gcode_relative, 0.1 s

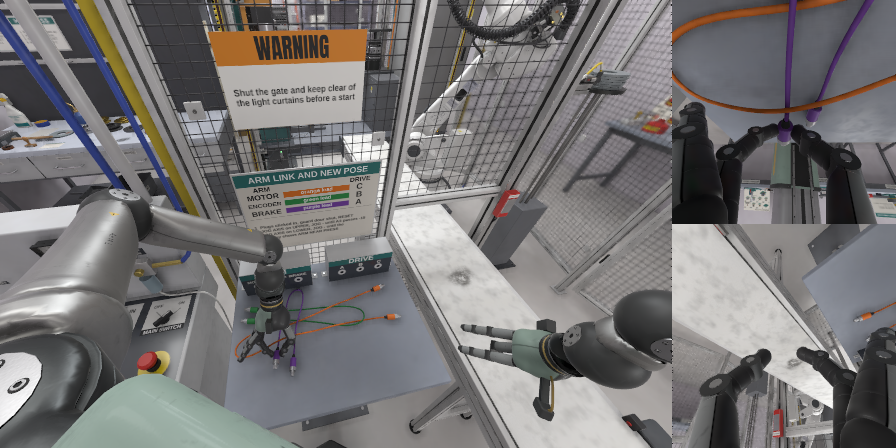R 450 -249 1085, 34 0 -94, 0 100 0, 29, tips 0 -24 145, 23 98 133, 0 22 147, -23 98 133. L 315 284 917, -43 -18 -88, 40 -92 0, 11, tips 0 16 144, 23 -90 139, 0 -13 146, -23 -90 139. Base. Head 21 42. Camera 133 31 1640, 69 27 -67, 37 -93 0

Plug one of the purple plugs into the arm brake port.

T1 G91 G1 X0.0 Y0.0 Z0.0 A0.0 B0.0 C0.0 S28.4
T2 G91 G1 X0.0 Y-0.2 Z0.4 A0.0 B0.0 C0.0 S0.4
T2 M100 (index) 0.0 0.9 0.6
T2 M100 (ring) 0.0 0.9 0.6
